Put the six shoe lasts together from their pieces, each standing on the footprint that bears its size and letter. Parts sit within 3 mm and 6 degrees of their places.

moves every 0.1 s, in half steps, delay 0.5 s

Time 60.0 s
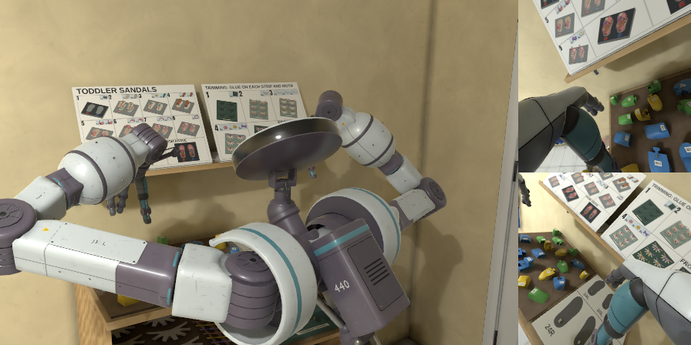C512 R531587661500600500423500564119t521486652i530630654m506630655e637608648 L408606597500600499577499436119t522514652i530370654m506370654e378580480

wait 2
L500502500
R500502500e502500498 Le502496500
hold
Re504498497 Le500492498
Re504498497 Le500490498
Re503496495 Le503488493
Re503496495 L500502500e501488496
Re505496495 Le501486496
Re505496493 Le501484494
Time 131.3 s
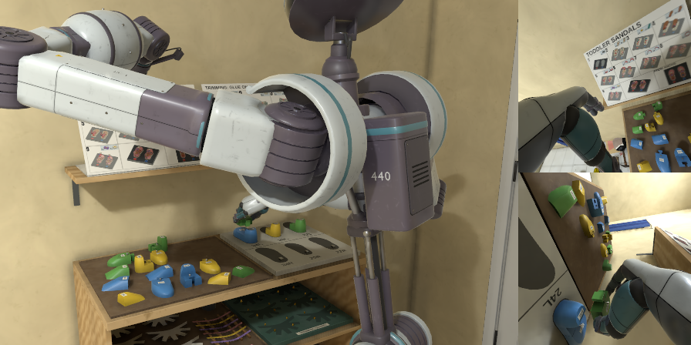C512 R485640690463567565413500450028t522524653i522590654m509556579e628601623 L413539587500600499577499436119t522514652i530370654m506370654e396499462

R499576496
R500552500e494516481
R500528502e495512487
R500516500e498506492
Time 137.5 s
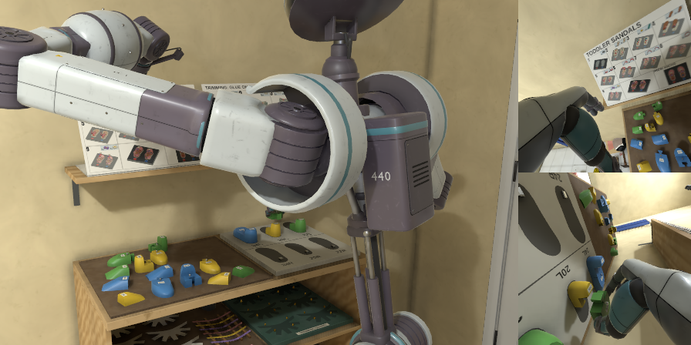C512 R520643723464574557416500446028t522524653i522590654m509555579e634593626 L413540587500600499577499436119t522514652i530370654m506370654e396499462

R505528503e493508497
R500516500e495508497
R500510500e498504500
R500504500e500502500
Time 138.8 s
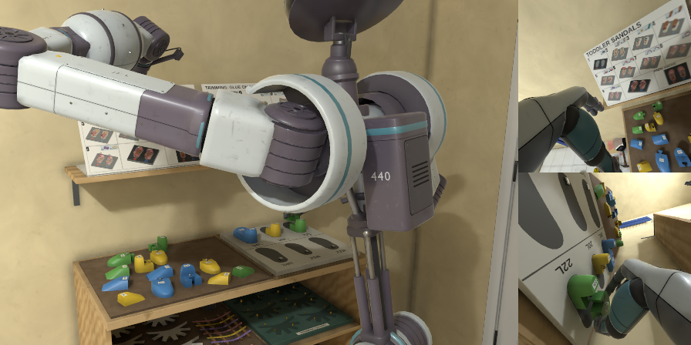C512 R536651738464574557415500447028t522524653i522590654m509555579e629595628 L413539587500600499577499436119t522514652i530370654m506370654e396500462

R498504500t504525494m500501499
R498504500
R500506500
R500506500
R500508500
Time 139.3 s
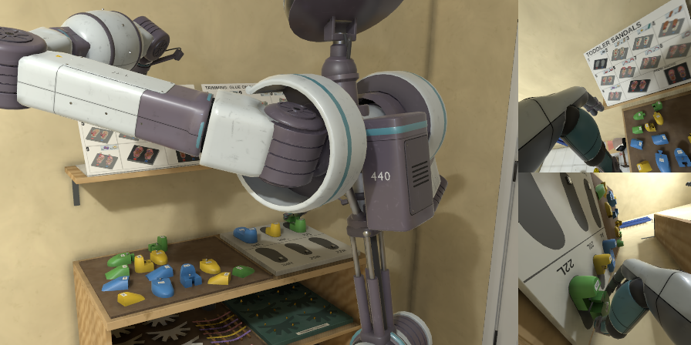C512 R536652738464573558415500447028t522524653i522590654m509555579e630595627 L413540587500600499577499436119t522514652i530370654m506370654e396500462

R502510498
R500500500
R500498500
hold
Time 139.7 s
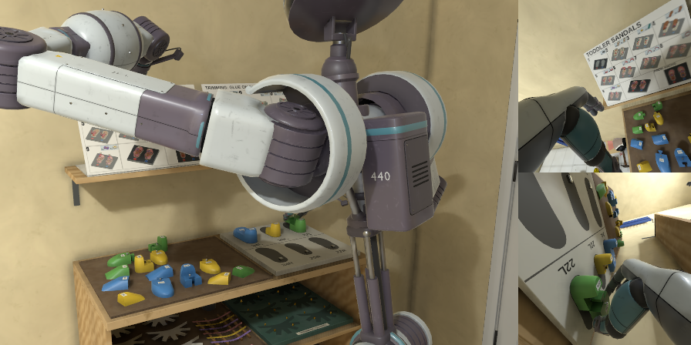C512 R536653738464573558415500447028t523524653i522590654m509556579e629596627 L413540587500600499577499436119t522514652i530370654m506370654e396499462

hold
hold
hold
R500500498
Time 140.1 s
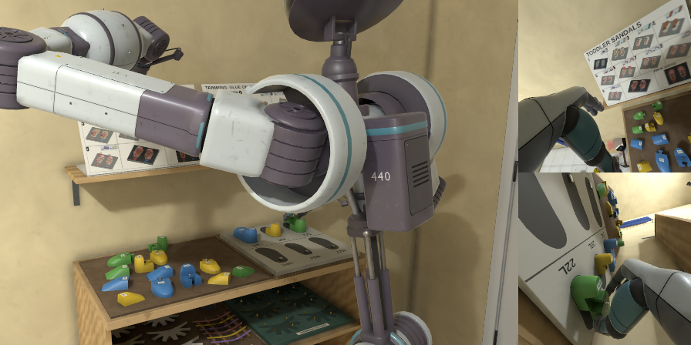C512 R536653738464573558415500447028t522524653i522590654m509556579e629596627 L413540587500600499577499436119t522514652i530370654m506370654e396500462

R502498498504500499500t501525494
R504496497508498500500
hold
R500498498
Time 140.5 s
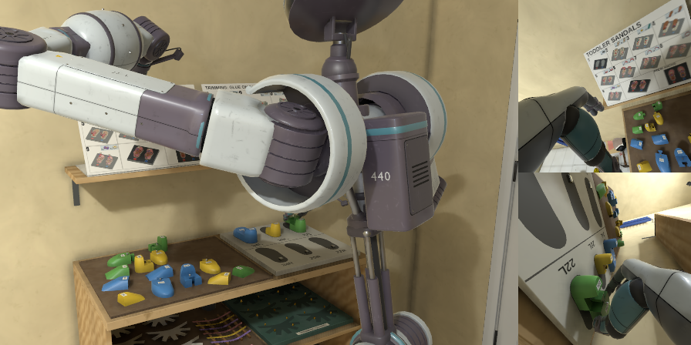C512 R536653738464573558415500447028t523524653i522590654m509556579e629596627 L413539587500600499577499436119t522514652i530370654m506370654e396500462

R500502500502500500500
R500506500
R500506500
R500506498
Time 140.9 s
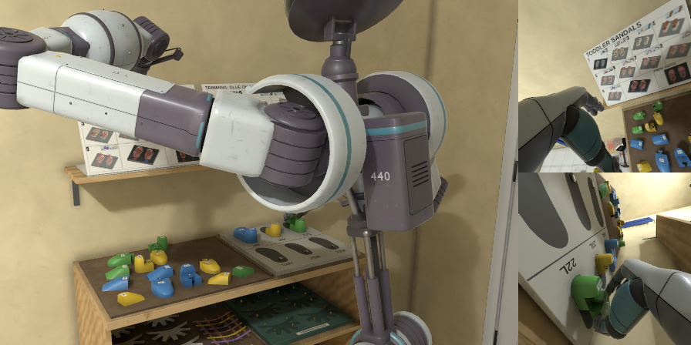C512 R536652738464572559415502447028t523524653i522590654m509556579e630596626 L413540587500600499577499436119t522514652i530370654m506370654e396500462

R500510498
R500500500
hold
hold
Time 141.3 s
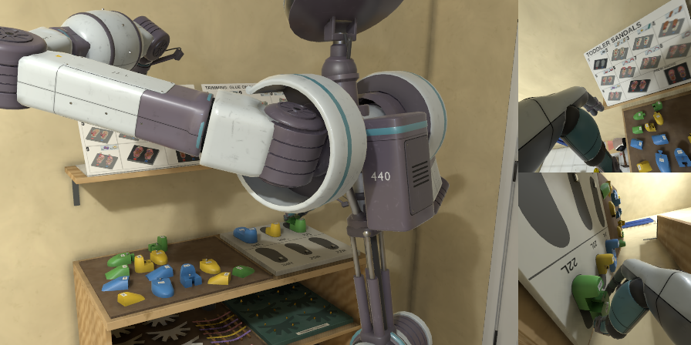C512 R536653738464571561416502446028t523524653i522590654m509556579e631597626 L413539587500600499577499436119t522514652i530370654m506370654e396499462

hold
hold
hold
hold
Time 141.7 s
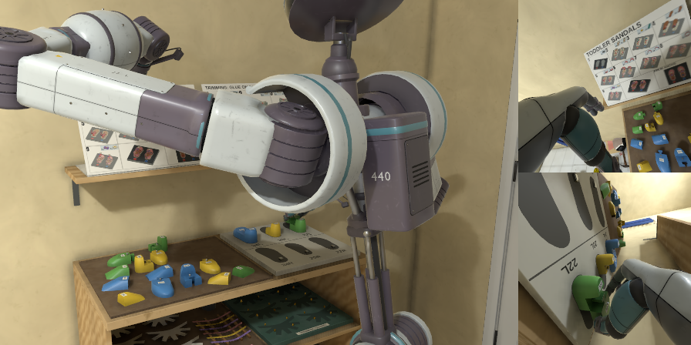C512 R536653738463571560416502446028t522524653i522590654m509556579e630597626 L413540587500600499577499436119t522514652i530370654m506370654e396500462

R500498500500500502500
R498496502
R498498502
hold
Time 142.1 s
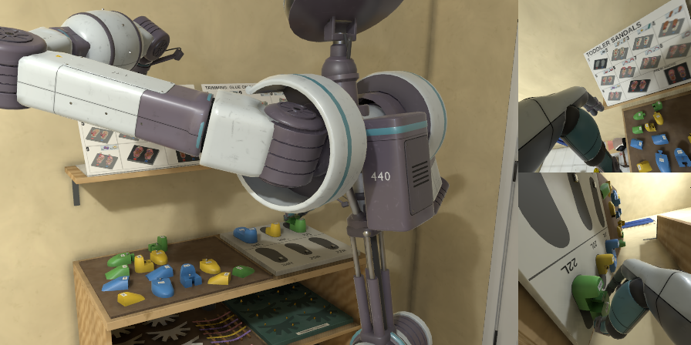C512 R536653738463571560416502446028t522524653i522590654m509556579e631597626 L413539587500600499577499436119t522514652i530370654m506370654e396500462

R500504500
R500504500
R500506498
R500508498
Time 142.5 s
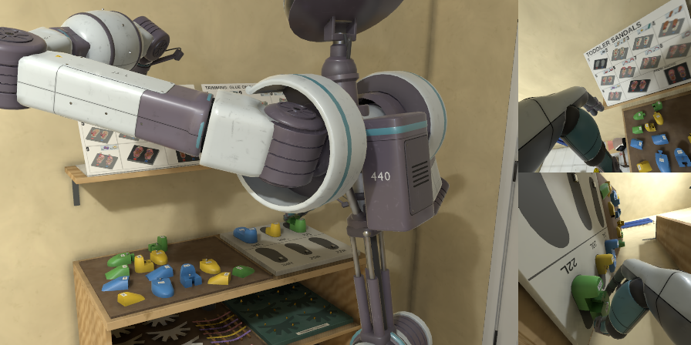C512 R536652738463571560416502446028t522524653i522590654m509556579e631597626 L413540587500600499577499436119t522514652i530370654m506370654e396500462

R502510500
R500500500
R500498500
hold
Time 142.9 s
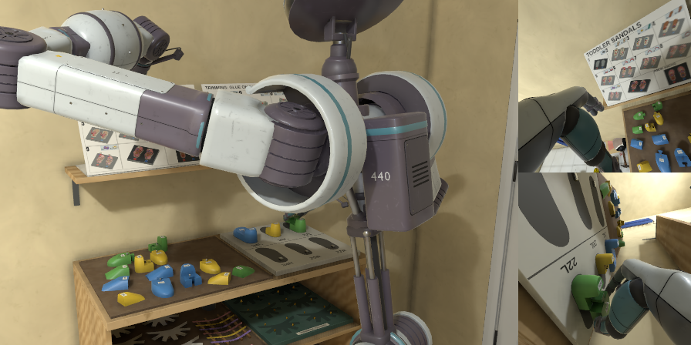C512 R536653738463570560416502446028t522524653i522590654m509556579e630597626 L413539587500600499577499436119t522514652i530370654m506370654e396499462

hold
hold
hold
R500498500
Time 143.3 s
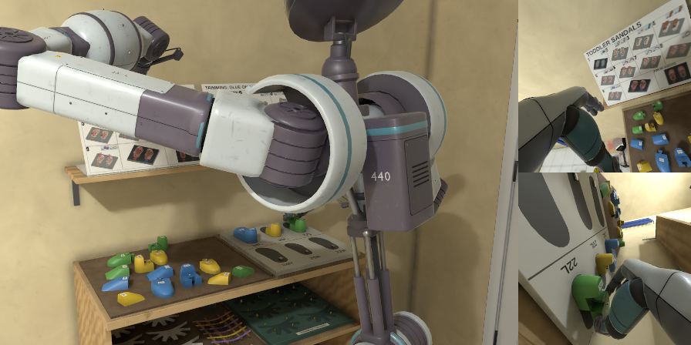C512 R536653738463571560416502446028t522524653i522590654m509556579e630598626 L413540587500600499577499436119t522514652i530370654m506370654e396500462

R500496500
R500494500
R500490500
R500474500
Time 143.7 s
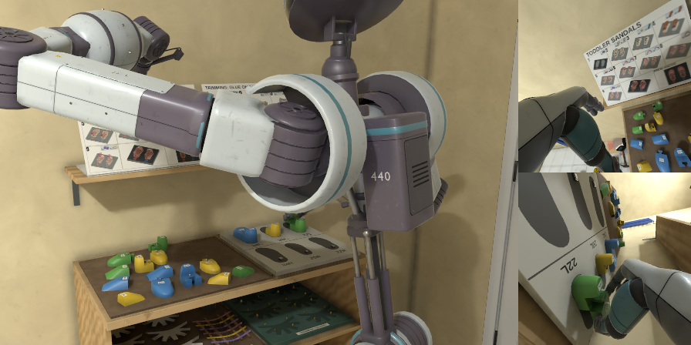C512 R536653738463571560416502446028t522524653i522590654m509556579e630597626 L413539587500600499577499436119t522514652i530370654m506370654e396500462

R498458498
R487448486
R469454469
R442468444
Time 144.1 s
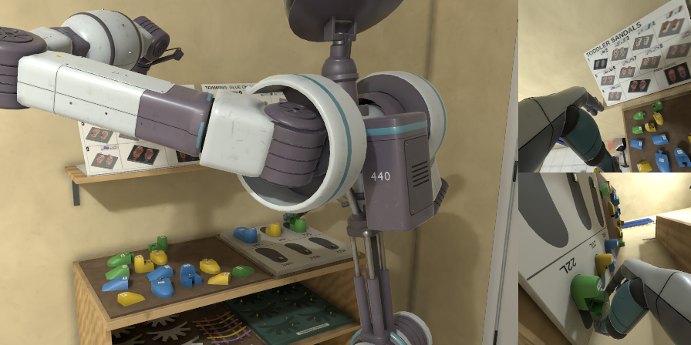C512 R536652738463570560416502446028t522524653i522590654m509556579e630597626 L413539587500600499577499436119t522514652i530370654m506370654e396500462

R420482424500502502500e518496490
R407492412
R404496409
R402500407
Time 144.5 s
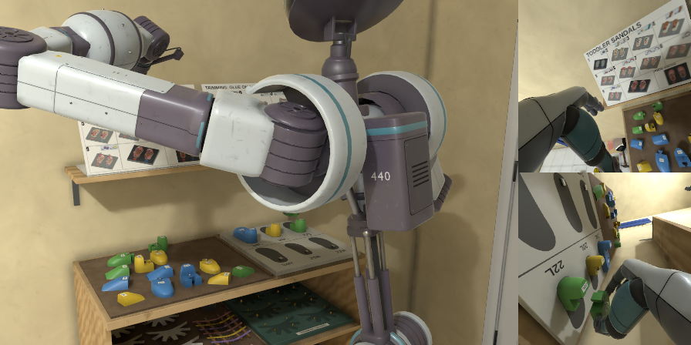C512 R534643736463570561416502447028t522524653i522590654m509556579e633594626 L413539587500600499577499436119t522514652i530370654m506370654e396499462

R402500407500500502500
R402498407498502502500
R402502407
R402500407
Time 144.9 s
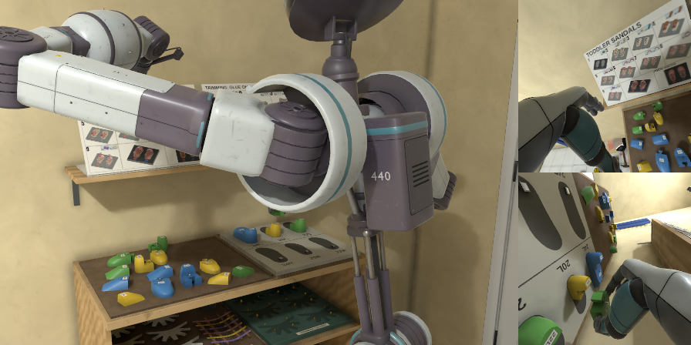C512 R518640721464570561415502448028t522524653i522590654m509556579e637593625 L413539587500600499577499436119t522514652i530370654m506370654e396499462

R402500407500500502500
R402502407e439562482
R407510410500502502500e432568475
R420528426e437562470
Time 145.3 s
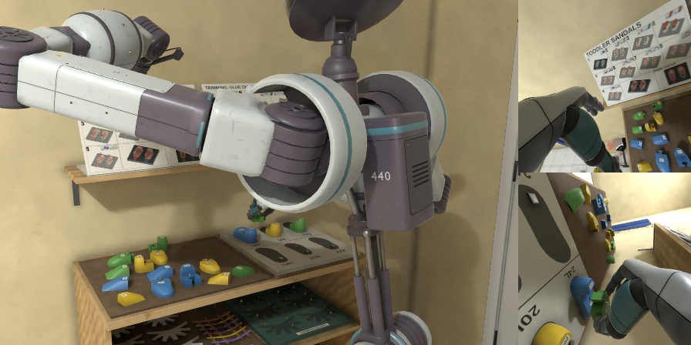C512 R498640702464570562414501449028t522524653i522590654m509556579e634596624 L413539587500600499577499436119t522514652i530370654m506370654e396499462

R438544445e449552469
R465570468e469540469
R487588484e486532472
R497574496
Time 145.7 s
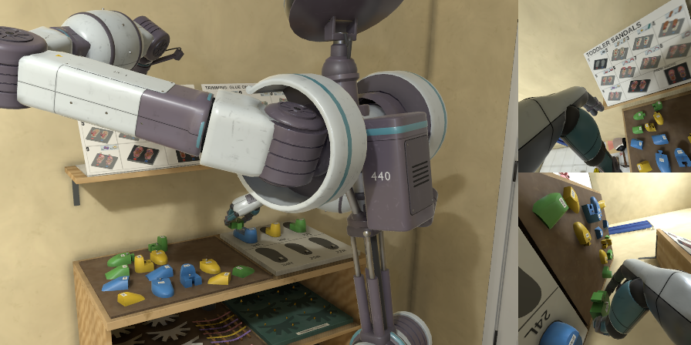C512 R477640683464570562414501449028t522524653i522590654m509556579e623606622 L413540587500600499577499436119t522514652i530370654m506370654e396499462

R502552500
R502528500
R502516500
R500506500
